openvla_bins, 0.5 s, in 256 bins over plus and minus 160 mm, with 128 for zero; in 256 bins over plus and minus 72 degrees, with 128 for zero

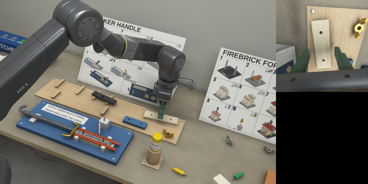R 92 71 1146, -10 80 59, -23 56 -80, 54. Base. Camera 772, 10 -80 -59

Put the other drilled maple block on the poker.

127 139 135 128 128 128 125 128 128 128
